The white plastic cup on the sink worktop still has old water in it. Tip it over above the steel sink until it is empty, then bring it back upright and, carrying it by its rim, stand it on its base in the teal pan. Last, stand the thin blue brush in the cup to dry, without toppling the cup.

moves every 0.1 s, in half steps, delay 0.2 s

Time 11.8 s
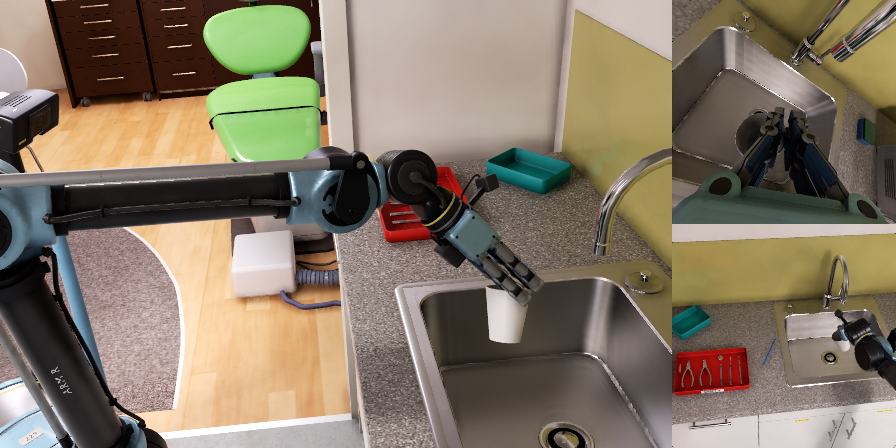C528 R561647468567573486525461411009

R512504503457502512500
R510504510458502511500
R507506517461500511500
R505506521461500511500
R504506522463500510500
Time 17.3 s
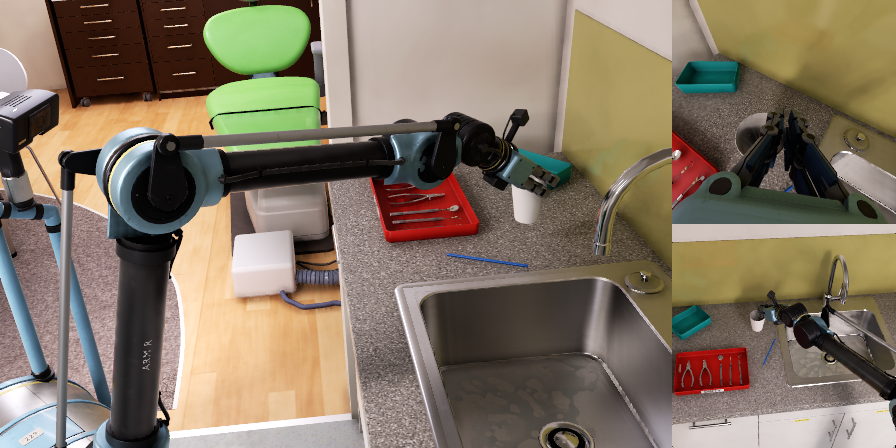C528 R592646561566559546549512414009

R531504628502486499500
R533506627500486497500
R533504627499486498500
R534504629499484498500
R532506630502484499500
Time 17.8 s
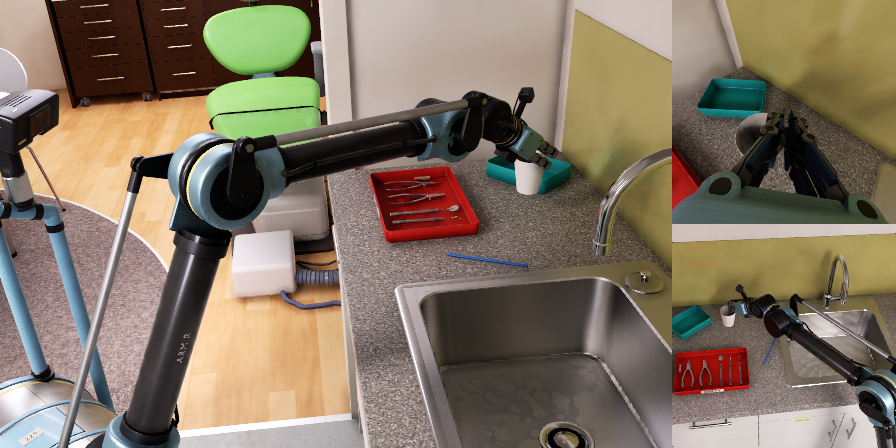C528 R601647593561559554559512420009

R532506625502486499500
R531506618499488498500
R525504603500488497500
R521504584500490497500
R513502559
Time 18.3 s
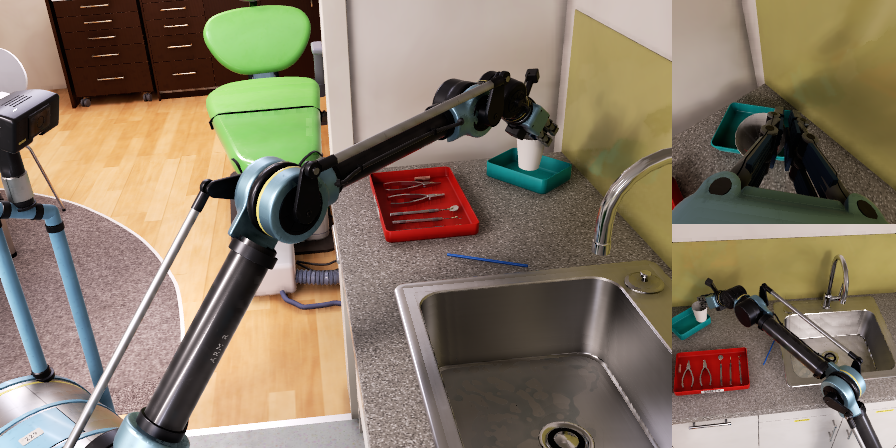C528 R609648624554559560568512427009

R508504541502496499500
R502502520
hold
hold
hold
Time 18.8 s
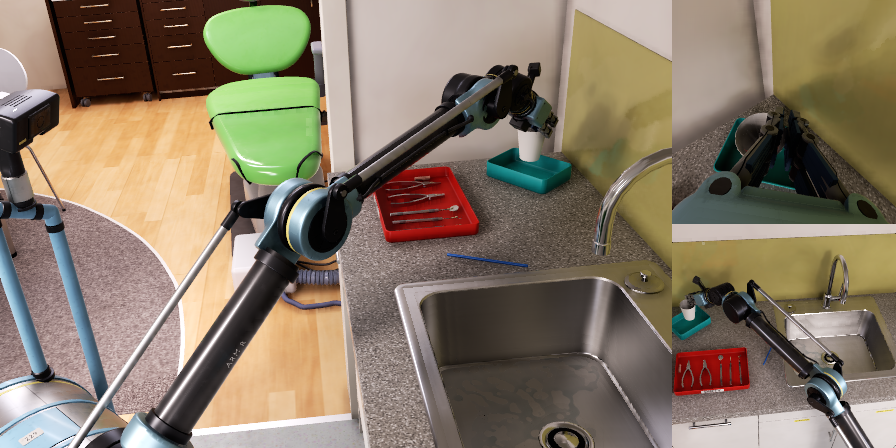C528 R612648633552558562570513430009

R497508502
R496518505
R493530507499498498500
R493538507
R495540506
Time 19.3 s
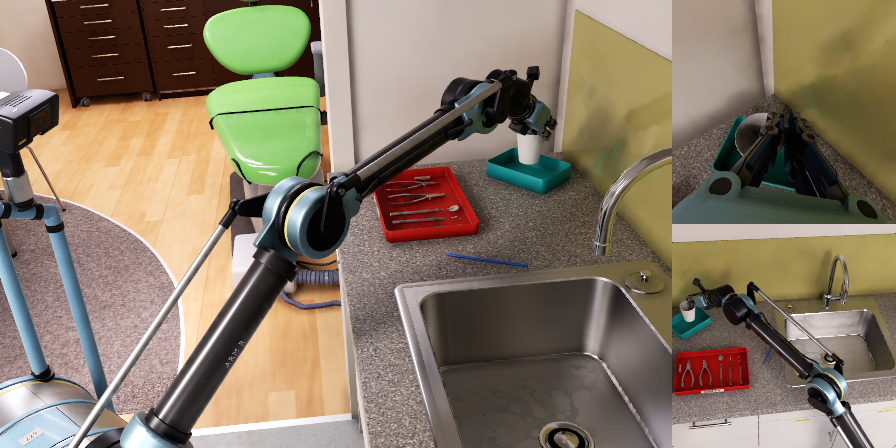C528 R611652633552558563571512430009

R497538502
R498530501
R498520501
R498512501
hold
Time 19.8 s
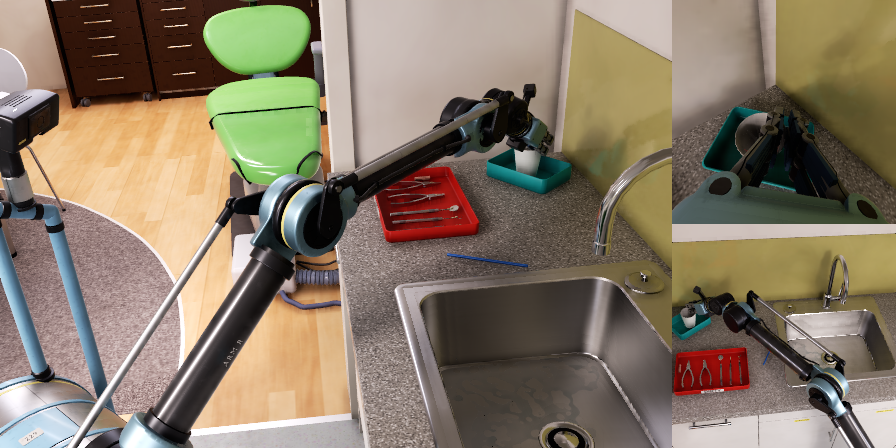C528 R611661634552558563571512430009

R498504501
R498504501498500501500
hold
hold
R498502504500500500520
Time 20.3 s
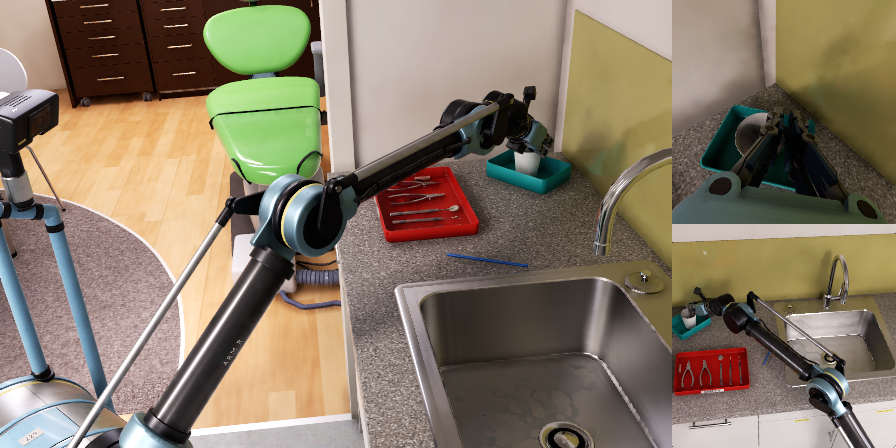C528 R611661634552558563571512430009

R498500504
R498492501
R497484500
R492470496
R487458489498500501505
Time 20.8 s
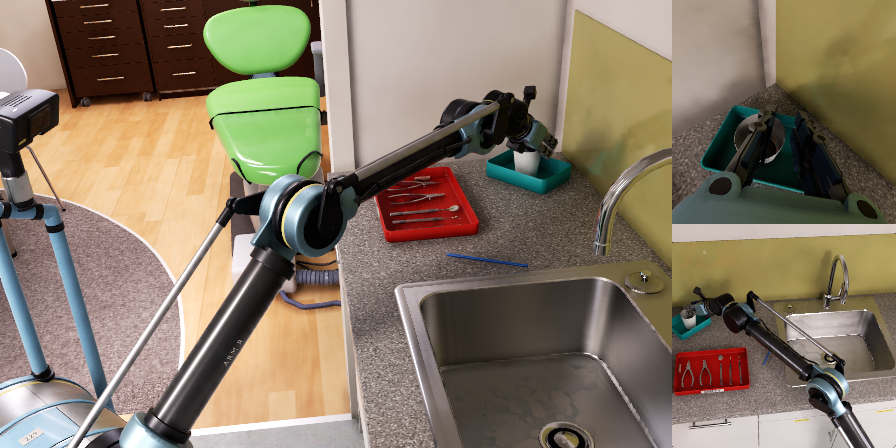C528 R611660634552558563571512430029

R480452472498504504500
R474456454497510510503
R467466430493520517500
R461480409492528526500
R458492395489534533500
